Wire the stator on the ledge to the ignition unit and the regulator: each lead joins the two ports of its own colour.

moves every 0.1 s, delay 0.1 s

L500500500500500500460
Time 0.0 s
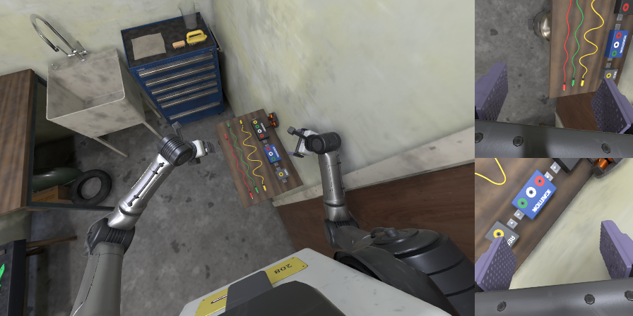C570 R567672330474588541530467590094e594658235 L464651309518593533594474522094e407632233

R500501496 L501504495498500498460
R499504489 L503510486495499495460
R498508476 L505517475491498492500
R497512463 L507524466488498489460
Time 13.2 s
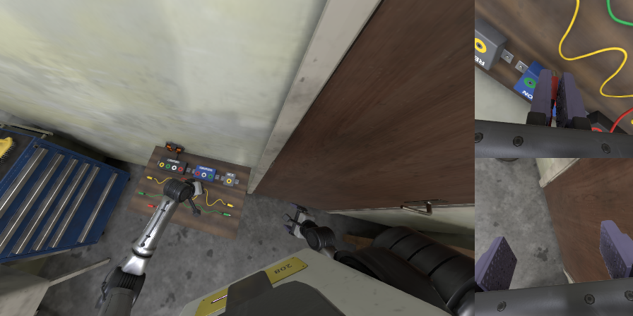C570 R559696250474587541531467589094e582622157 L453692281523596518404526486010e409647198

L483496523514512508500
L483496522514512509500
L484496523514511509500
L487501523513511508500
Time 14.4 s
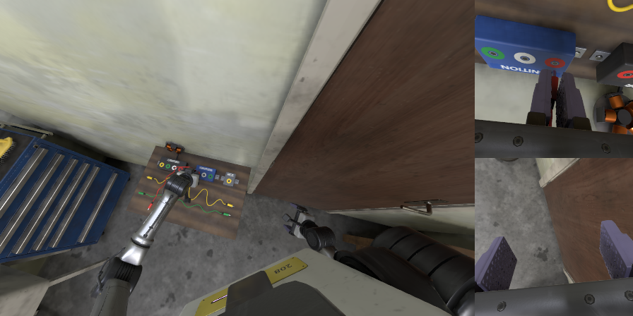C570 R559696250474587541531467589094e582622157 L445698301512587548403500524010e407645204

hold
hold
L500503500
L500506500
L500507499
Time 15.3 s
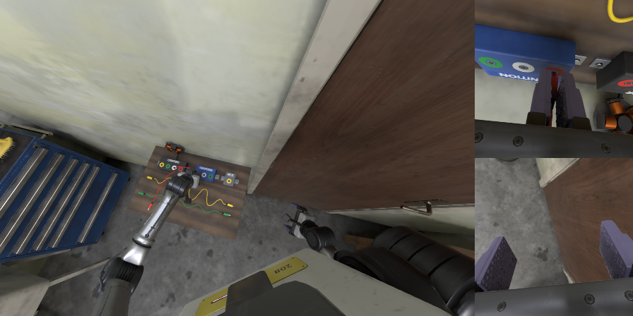C570 R559696250474587541531467589094e582622157 L445701300512586549403500524010e408646204

L500511497
L499513496
L499513495
L499512495
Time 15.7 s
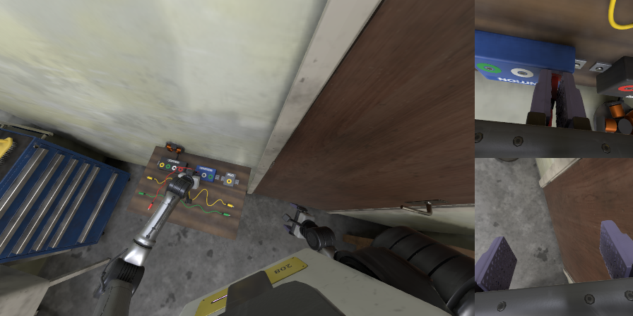C570 R559696250474587541531467589094e582622157 L445703300513585550403500524010e408646203

hold
hold
L500507496
L500503498
L500500500
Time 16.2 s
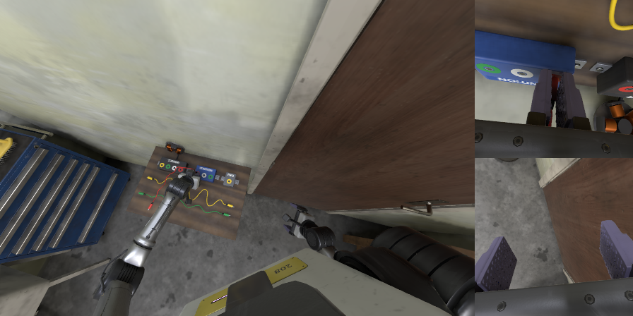C570 R559696250474587541531467589094e582622157 L445703300513585551403500524010e408646203

L500498501
hold
hold
L500498501500500500516
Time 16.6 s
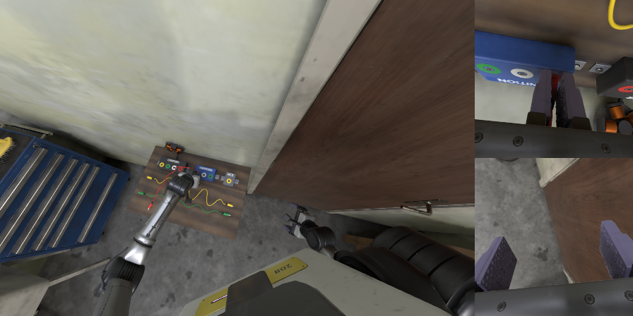C570 R559695250474588541531467589094e582622157 L445703300512587548403500524010e408646204

hold
hold
hold
hold
hold
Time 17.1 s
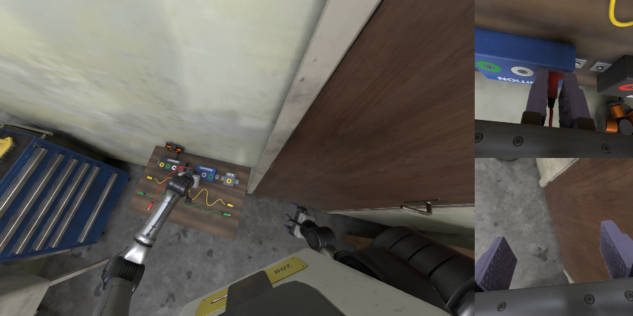C570 R559696250474587541531467589094e582622157 L445702301512587548403500524021e408646205

hold
L499497497
L498492493
L496485485498500501500
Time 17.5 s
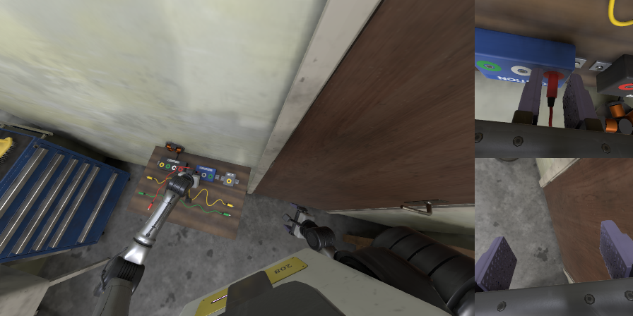C570 R559696250474587541531467589094e582622157 L444701300512587548403500524026e407646203

L494480477494501502500
L490477470489501504500
L485477467485502505500
L479484471482502506500
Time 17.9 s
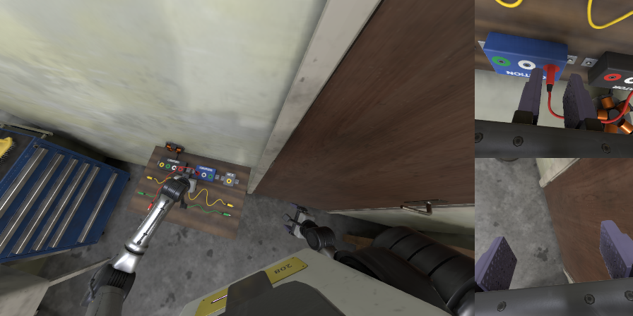C570 R559696250474587541531467589094e582622157 L441693290509592539403499525026e400641199

L472492476481503507500
L467498480480503507500
L464500482480503507500
L463501484481502507500
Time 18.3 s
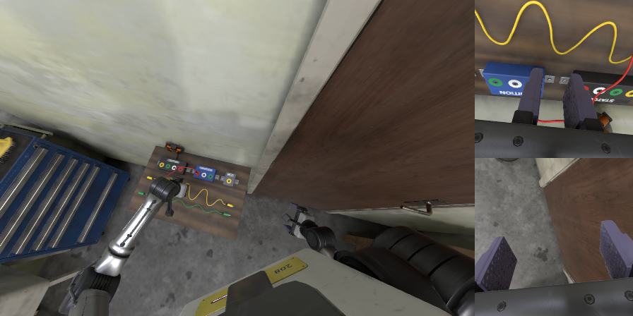C570 R559696250474587541531467589094e582622157 L429690280500599512405497530026e393636201

L463501484481502507500
L464501483481502507500
L464501483480503507500
L464500483480503507500
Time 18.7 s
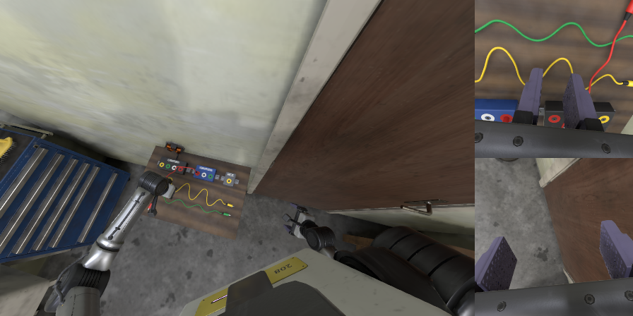C570 R559696250474587541531467589094e582622157 L416690274492599489406496533026e390632204

L464500484481502507500
L464500484482502507500
L465500484481502507500
L468501486481503507500e497491515
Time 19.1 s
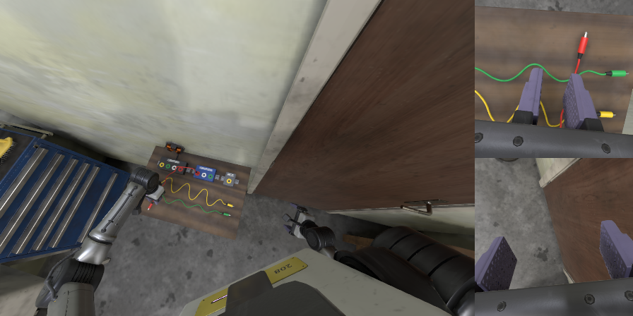C570 R559696250474587541531467589094e582622157 L399690266480589460408497538026e387628209

L474505489481503507500e498489521
L483511492481503506500e503492527
L491514495483502506500e510497529
L497512497487502505500e512500524
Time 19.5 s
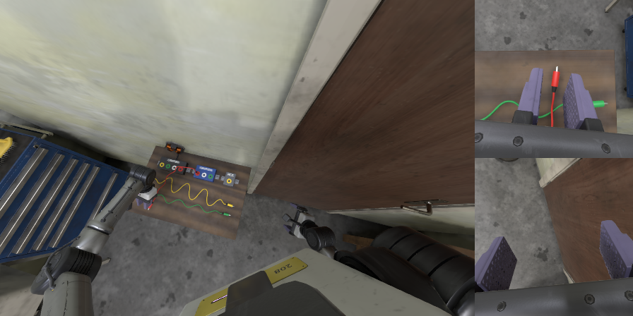C570 R559696250474587541531467589094e582622157 L389693262470573438409499543026e388625219

L499509498491501504500e510501517
hold
hold
hold
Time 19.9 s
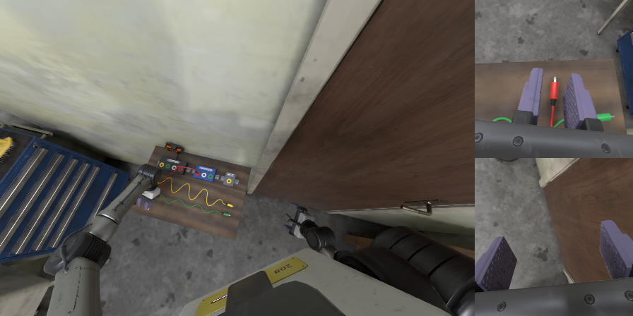C570 R559696250474587541531467589094e582622157 L389696261467564431410500544026e391625224

L500500501500500500500
hold
hold
L499506500496500502500
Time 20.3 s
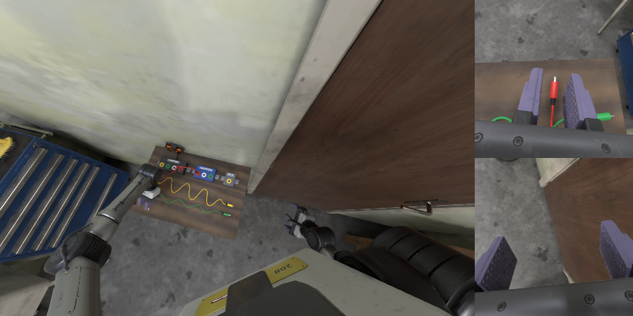C570 R559696250474587541531467589094e582622157 L389696261467564431410500544026e391625224

L497512500493499503500
L496520501490499505500
L495524501489499505500
L497523501493500503500
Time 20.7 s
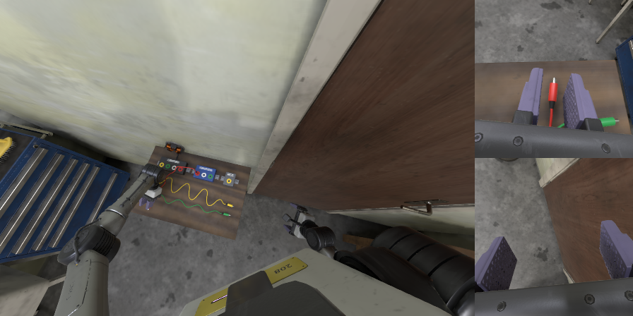C570 R559696250474587541531467589094e582622157 L387702261464554424409500542026e402629233

L498519501497500502500
L498514500
L500508501
L500503501
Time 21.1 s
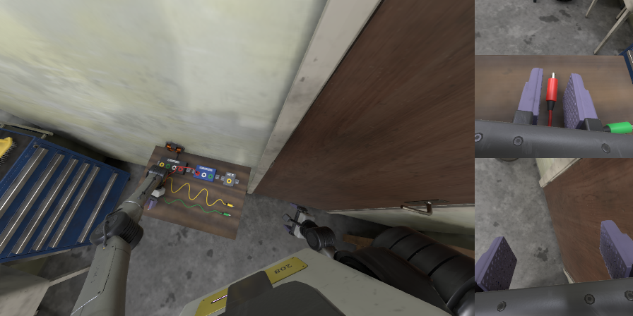C570 R559696250474587541531467589094e582622157 L386709262463549421409500542026e410632238

hold
hold
hold
L500501500501500500474
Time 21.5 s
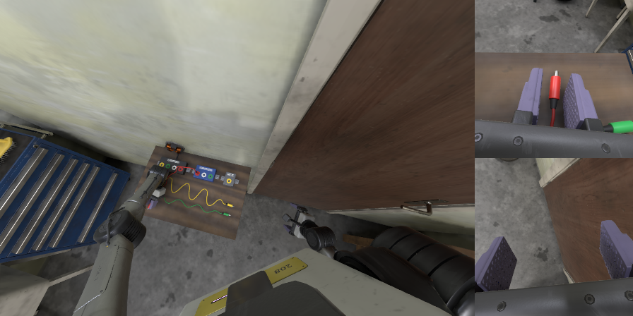C570 R559696250474587541531467589094e582622157 L386709262463549421409500542027e411632238

hold
hold
hold
hold
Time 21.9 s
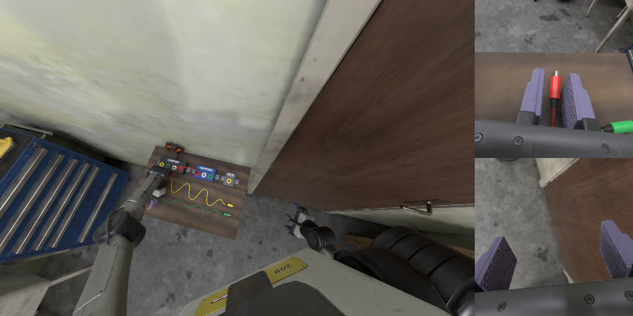C570 R559696250474587541531467589094e582622157 L387709262464550421409500542014e410632238

hold
hold
L499497500503500499500
L499491500506500498500
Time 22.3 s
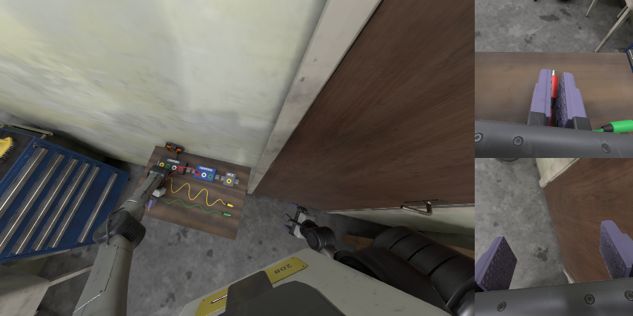C570 R559696250474587541531467589094e582622157 L387709262464550421409500542010e409631237

L499481500510499497500
L500476501512498496500
L503475504514498495500
L506479507515498494500
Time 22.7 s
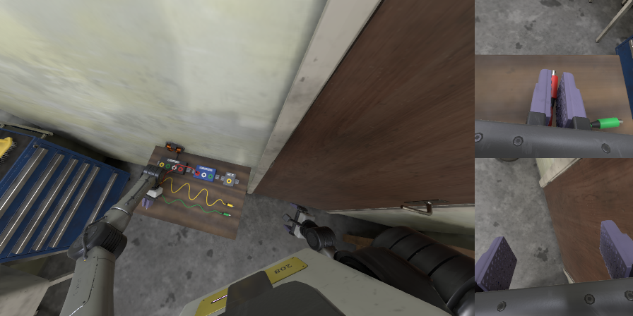C570 R559695250474587541531467589094e582622157 L387702262467563430409498541010e394626226

L512486512516498494500
L516493517517498494500e488493489
L519496520518498493500
L518496521518498493500
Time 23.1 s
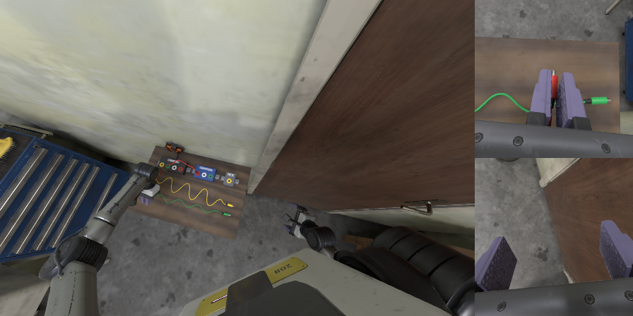C570 R560696250474587541531467589094e582622157 L392696268475580446407497538010e388623220

L518497521518498494500
L518497521518498494500
L519496522519499493500
L518496521518499493500
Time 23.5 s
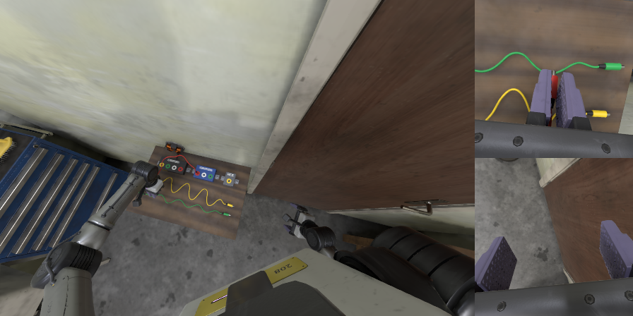C570 R559695250474587541531467589094e582622157 L400695277485594469406496534010e386624217

L518496521518498494500
L518495521518498494500
L519495521518498494500
L519495522519498493500
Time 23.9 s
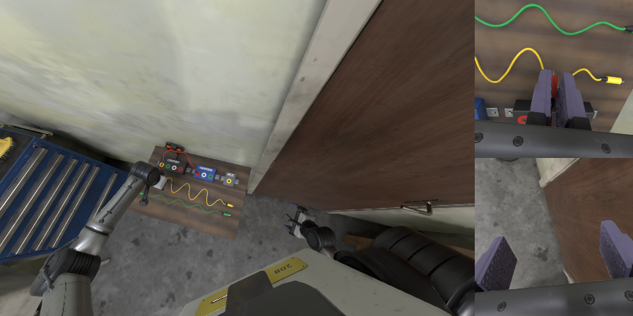C570 R559695250474587541531467589094e582622157 L407693286494600494405496531010e386625213

L519495522519498493500
L518494521518498494500
L518495521518499494500
L517497522518499494500
